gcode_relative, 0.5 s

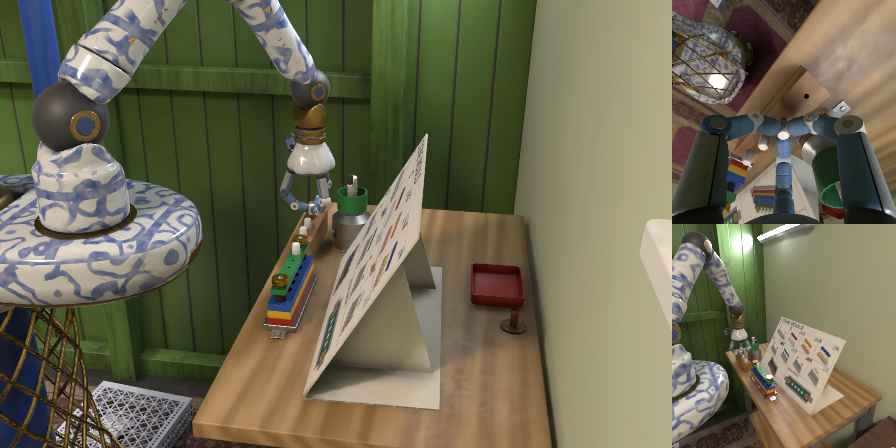R 371 316 65, 0 0 -100, 99 16 0, 9, tips 0 -13 132, 11 6 132, -11 6 132. Base. Camera 647 -1020 669, -15 89 -42, 99 17 0

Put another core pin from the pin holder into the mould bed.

G91 G1 X0.7 Y-31.7 Z72.3 A0.5 B0.2 C-3.5 S0.0
